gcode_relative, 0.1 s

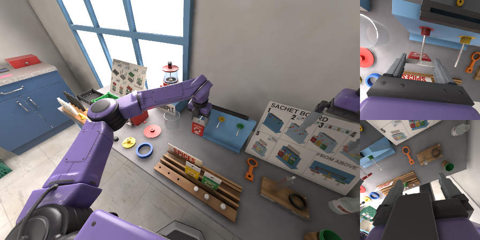R 451 -300 345, 0 0 -100, -46 -89 0, 94. L 587 66 180, 20 -5 -98, -24 -97 0, 69. Base. Camera 129 25 607, 69 22 -69, 30 -95 0

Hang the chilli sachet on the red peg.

T2 G91 G1 X9.0 Y-2.0 Z-0.5 A0.0 B0.0 C0.0 S66.5
